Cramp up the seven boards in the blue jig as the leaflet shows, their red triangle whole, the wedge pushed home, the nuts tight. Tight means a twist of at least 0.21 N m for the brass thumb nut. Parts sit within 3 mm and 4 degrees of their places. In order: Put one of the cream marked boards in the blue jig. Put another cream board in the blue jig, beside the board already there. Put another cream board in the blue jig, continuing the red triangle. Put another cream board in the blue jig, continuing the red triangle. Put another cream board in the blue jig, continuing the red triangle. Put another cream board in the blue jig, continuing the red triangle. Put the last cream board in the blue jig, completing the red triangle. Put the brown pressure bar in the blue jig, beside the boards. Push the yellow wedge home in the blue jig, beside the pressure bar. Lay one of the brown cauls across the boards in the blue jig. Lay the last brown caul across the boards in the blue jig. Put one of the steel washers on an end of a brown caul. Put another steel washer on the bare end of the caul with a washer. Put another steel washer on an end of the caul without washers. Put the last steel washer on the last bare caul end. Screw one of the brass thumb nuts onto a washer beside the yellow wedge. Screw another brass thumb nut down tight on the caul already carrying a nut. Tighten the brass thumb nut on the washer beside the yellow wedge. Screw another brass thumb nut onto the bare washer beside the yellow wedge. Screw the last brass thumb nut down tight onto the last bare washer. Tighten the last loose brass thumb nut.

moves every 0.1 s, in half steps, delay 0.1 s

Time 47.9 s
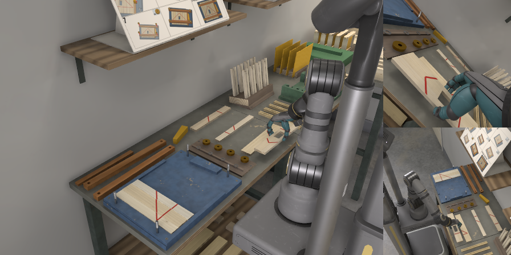C532 R578687538500600501424500565040t513512604i517565605m503565605e581597461

R372452516498506501500
R361476518500510500500
R357492518500512500500
R354496517500516500500
R353500516501520502500
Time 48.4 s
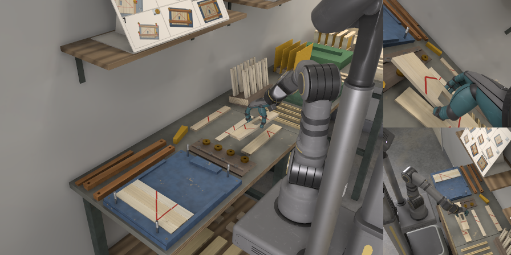C532 R555677540501600500427501569040t513512604i517565605m503565605e576597454

R353500511501524502500
R358500501501528502500
R363500489501530502500
R370500473501534502500t500516498
R378500459501536502500
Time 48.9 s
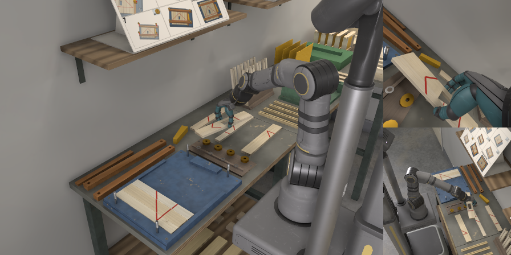C532 R527677541501600499440502580040t513512604i517565605m503565605e575597459

R384498443501540502500
R394496428502544503500
R407496416504548502500
R421496407504552502500
R439498402504552502500e479510536
